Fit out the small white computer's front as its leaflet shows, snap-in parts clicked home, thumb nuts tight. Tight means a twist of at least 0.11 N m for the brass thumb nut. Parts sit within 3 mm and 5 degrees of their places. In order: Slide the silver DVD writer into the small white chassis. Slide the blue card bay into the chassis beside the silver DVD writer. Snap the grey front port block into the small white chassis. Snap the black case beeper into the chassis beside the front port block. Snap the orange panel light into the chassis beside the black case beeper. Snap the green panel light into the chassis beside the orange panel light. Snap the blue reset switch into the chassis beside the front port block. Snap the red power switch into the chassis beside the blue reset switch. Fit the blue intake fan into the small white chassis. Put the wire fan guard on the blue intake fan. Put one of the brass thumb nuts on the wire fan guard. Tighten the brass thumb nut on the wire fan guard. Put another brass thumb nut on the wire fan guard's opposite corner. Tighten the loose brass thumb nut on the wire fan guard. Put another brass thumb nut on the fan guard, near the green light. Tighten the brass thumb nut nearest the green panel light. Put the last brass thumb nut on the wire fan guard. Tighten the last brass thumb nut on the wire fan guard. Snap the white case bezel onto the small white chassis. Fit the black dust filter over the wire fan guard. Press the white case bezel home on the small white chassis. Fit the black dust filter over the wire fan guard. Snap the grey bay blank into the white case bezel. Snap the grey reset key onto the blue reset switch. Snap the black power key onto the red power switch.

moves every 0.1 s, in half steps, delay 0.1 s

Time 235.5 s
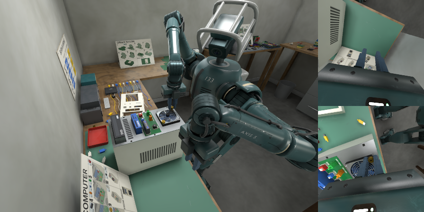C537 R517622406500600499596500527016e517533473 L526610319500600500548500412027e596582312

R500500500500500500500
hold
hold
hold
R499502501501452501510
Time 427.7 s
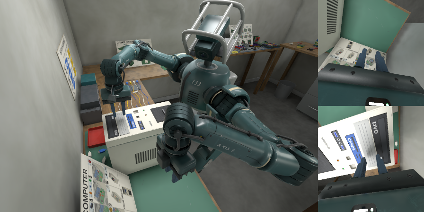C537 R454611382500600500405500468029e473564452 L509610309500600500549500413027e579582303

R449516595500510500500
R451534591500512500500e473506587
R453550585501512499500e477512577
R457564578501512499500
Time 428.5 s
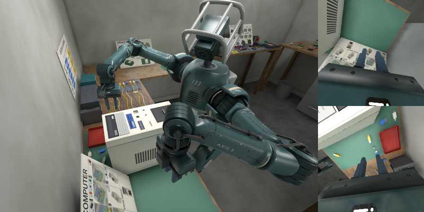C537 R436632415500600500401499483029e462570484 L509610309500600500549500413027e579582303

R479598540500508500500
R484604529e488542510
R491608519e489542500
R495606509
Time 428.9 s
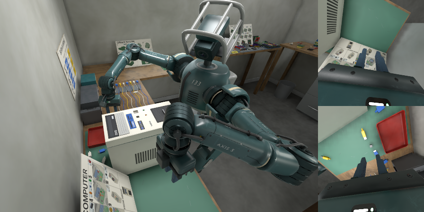C537 R432653423500600500401500487029e459579490 L509610309500600500549500413027e579582303

R499602504
R499584501
R500560500
R500532500
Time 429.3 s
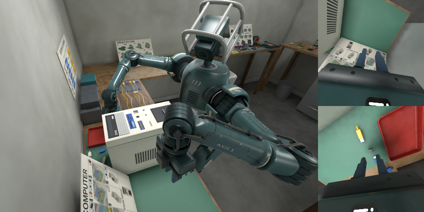C537 R431672424500600500401500487029e457589489 L509610309500600500549500413027e579582303

hold
hold
hold
R501526496500506500500
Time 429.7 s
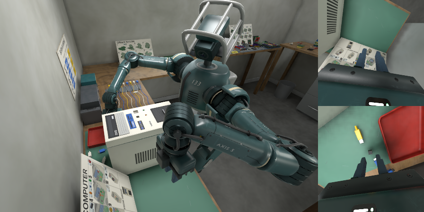C537 R431675424499600500401499487029e456591488 L509610309500600500549500413027e579582303

R503550494500512500500
R504558496501510499500
R501544499500506500500
R501526499
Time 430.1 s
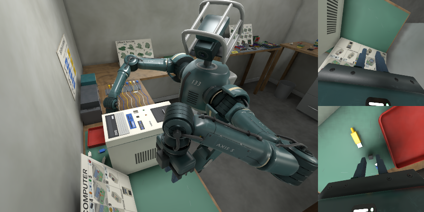C537 R432684423500600501400500493029e456595486 L509610309500600500549500413027e579582303

hold
hold
R500500500500500500477
hold
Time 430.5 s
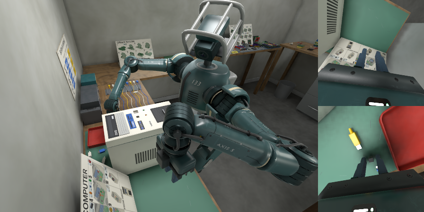C537 R432686423500600500400500494029e456597485 L509610309500600500549500413027e579582303

hold
hold
hold
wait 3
R500466500
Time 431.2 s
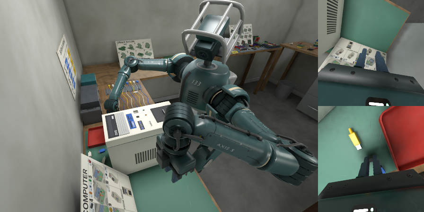C537 R432686423500600500400500494012e456597485 L509610309500600500549500413027e579582303

R500432500
R499402499e506442517
R500394500
R500390500
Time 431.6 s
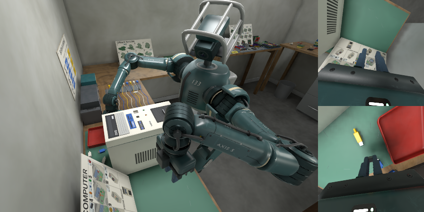C537 R432674423499600500400499494012e456590487 L509610309500600500549500413027e579582303

R504390498
R510390493
R515392487
R523396478501494499500e515450490
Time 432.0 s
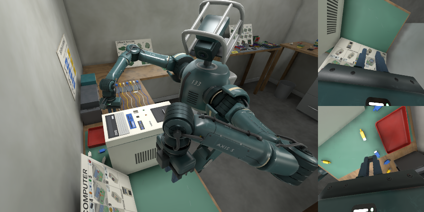C537 R433651422499600500400499494012e459579490 L509610309500600500549500413027e579582303

R533400471501490499500e518448481
R540404463500488500500
R547410459500486500500
R551414454500486500500
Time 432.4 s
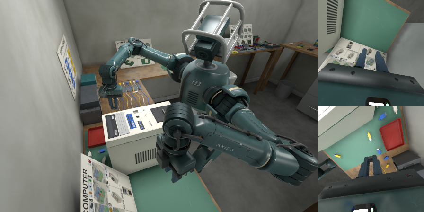C537 R439630416500600500401500488012e462569487 L509610309500600500549500413027e579582303

R555420450500486500500
R563432444500486500500
R570448437500486500500
R577470432500486500500
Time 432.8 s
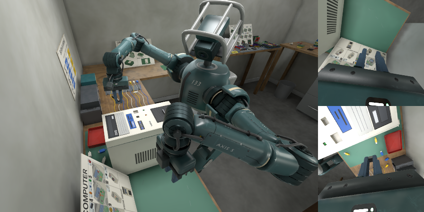C537 R451613406500600500402500478012e466561479 L509610309500600500549500413027e579582303

R580488429500488500500e523482434
R580500429500488500500e525486433
R576506434500488500500e525492435
R554518451499492499500
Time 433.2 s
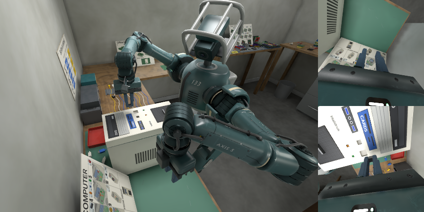C537 R467609392499600500405499469012e471558466 L509610309500600500549500413027e579582303

R527530474499496499500
R510524493
R503510497
R500500500
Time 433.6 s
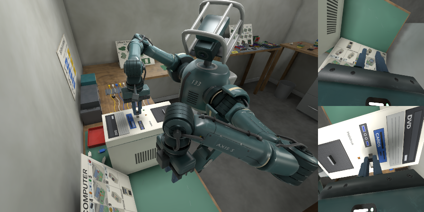C537 R475613385500600500406500465012e473559459 L509610309501600500549500413027e579582303

hold
R499502501
R500510500
R500520500
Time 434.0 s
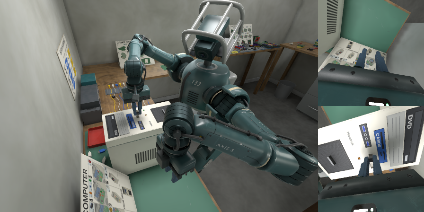C537 R475614385500600500406500465012e472559459 L509610309500600500549500413027e579582303

R500524500
R500522500
R500514500
hold
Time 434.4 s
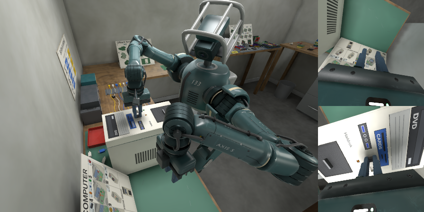C537 R475618385500600500406500465012e471560459 L509610309500600500549500413027e579582303

hold
R500502500501500501510
R500502500501500501508
hold
hold
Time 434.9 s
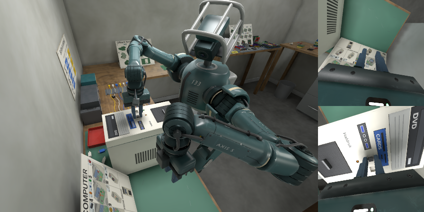C537 R475618385499600500406499465019e472561459 L509610309500600500549500413027e579582303

R501496501
R501484501
R500478500500500500480
hold
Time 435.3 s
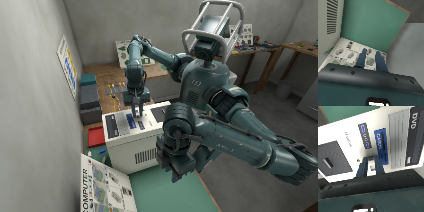C537 R475616385499600500406499465015e472560459 L509610309500600500549500413027e579582303

hold
hold
R500506500
R500516500
